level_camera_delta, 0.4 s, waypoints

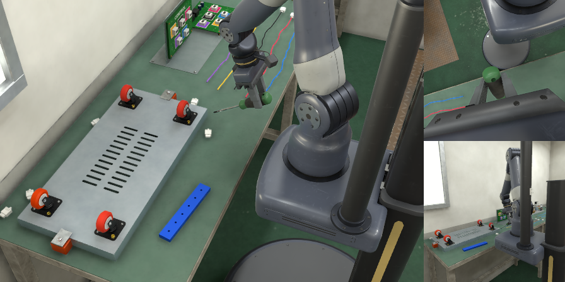R 131 941 1112, 31 94 -13, -42 2 -91, 33. Base. Camera 1049, 0 70 71, 100 0 0

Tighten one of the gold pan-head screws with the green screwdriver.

R479519508498496501495
